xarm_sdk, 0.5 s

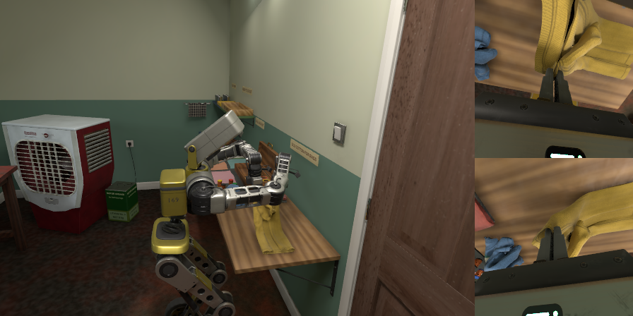R 460 69 921, -10 7 -99, 1 -100 -7, 2. L 343 72 925, 8 5 -100, 2 -100 -5, 5. Base. Camera -30 -1246 1570, 19 93 -31, 98 -19 3
right.set_servo_cartesian([459.5, 69.1, 920.7, -176.0, 5.5, 0.9])
right.set_gripper_position(19)
left.set_servo_cartesian([343.3, 71.9, 925.3, -177.1, -4.7, 0.6])
left.set_gripper_position(37)
base.move(0.0, 0.0, 0.0)

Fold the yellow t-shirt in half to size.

right.set_servo_cartesian([459.9, 66.7, 933.1, -174.6, 5.7, 1.0])
right.set_gripper_position(0)
left.set_servo_cartesian([343.9, 69.4, 937.9, -176.0, -4.4, 0.6])
left.set_gripper_position(49)
base.move(-0.1, 0.0, 0.0)
